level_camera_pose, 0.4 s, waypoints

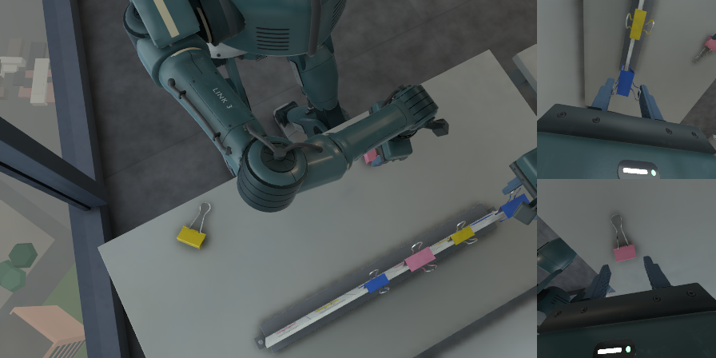R 228 945 305, -10 99 -1, 19 1 -98, 58. L 435 786 156, 4 100 -8, -46 10 88, 43. Base. Camera 1003, 1 97 24, 100 -1 0
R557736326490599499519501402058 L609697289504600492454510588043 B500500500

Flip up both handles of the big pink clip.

R557746327490599499518501402058 L608698288504600492454510588035
